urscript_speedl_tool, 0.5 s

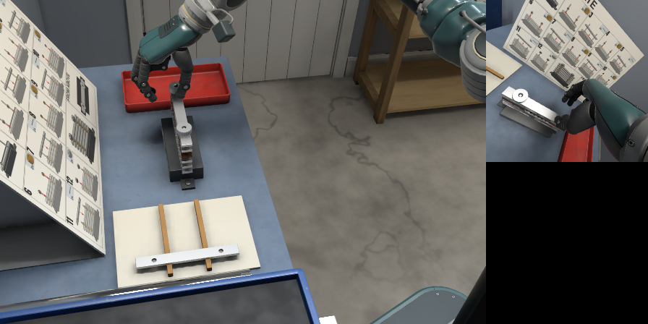R -107 665 819, 0 100 -1, -98 0 -20, 33, tips 21 22 125, 24 70 125, 6 70 125, -10 40 66, -21 39 60. Camera 782, 3 72 70, 100 -5 0

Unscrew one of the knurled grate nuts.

speedl(in_tool([-0.010, -0.037, -0.004, 0.00, 0.00, 0.27]), a=5)
rq_move(170)
set_thumb([-0.001, 0.000, 0.000])
set_index([0.000, 0.000, 0.000])
set_middle([0.000, 0.002, 0.000])
set_ring([0.000, 0.000, 0.000])
set_little([0.000, 0.000, 0.000])
